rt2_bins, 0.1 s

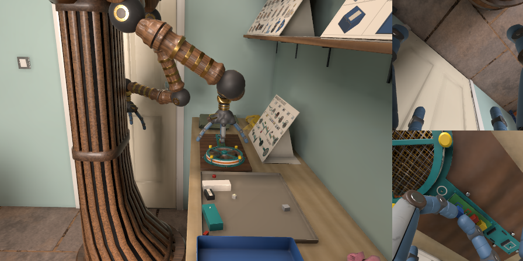R 480 156 49, 0 0 -100, 3 100 0, 7, tips 0 -13 163, 131 0 169, 0 14 163, -131 0 169. L -117 519 0, 0 0 -100, 0 -100 0, 195, tips 0 110 179, 110 0 179, 0 -110 179, -110 0 179. Base. Camera 337 -1375 611, 0 95 -31, 100 1 2

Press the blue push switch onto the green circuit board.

0 128 128 128 128 128 128 255 128 128 128 128 128 128 128 128 128 128 128 128 128 128 128 128 128 128 0 128 128 128 128 128 128 128 128 128 128 128 128 128 128 128
